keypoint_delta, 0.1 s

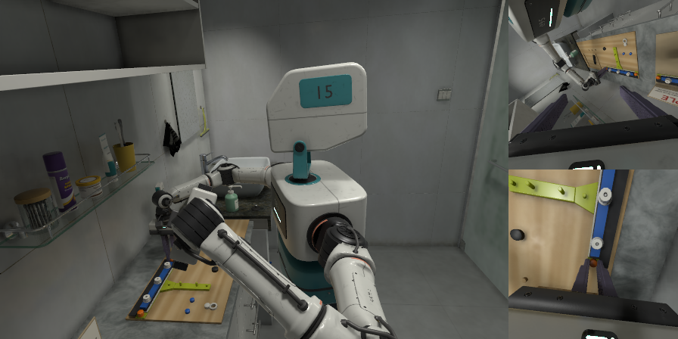R -383 728 1071, 0 100 0, -99 0 11, 18. L -168 342 616, -28 48 83, -32 77 -55, 128. Base. Camera 765, -2 33 94, 100 7 0

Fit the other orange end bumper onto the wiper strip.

R500514500491500501509500499 L499500500500501500499501500 B500500500
